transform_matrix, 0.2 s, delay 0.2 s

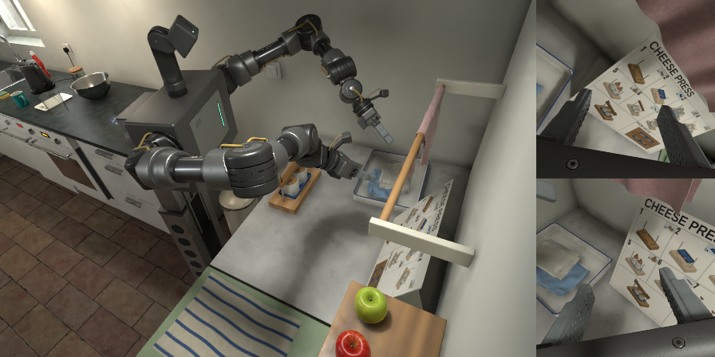R 635 -18 338, 73 36 -59, 55 -81 19, 70. L 699 159 339, 66 -39 -64, 4 -83 55, 70. Base. Camera 667 -805 1026, -31 68 -66, 95 29 -14
right matrix: 0.411 0.551 0.726 0.635 0.460 -0.813 0.357 -0.018 0.787 0.187 -0.587 0.338; gripper: 0.070
left matrix: 0.747 0.043 0.664 0.699 0.393 -0.834 -0.388 0.159 0.537 0.551 -0.640 0.339; gripper: 0.070
base: 0.000 0.000 0.000

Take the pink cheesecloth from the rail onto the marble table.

right matrix: 0.360 0.490 0.794 0.647 0.327 -0.863 0.385 -0.020 0.874 0.121 -0.471 0.347; gripper: 0.076
left matrix: 0.659 -0.217 0.721 0.711 0.248 -0.842 -0.480 0.179 0.710 0.495 -0.501 0.347; gripper: 0.073
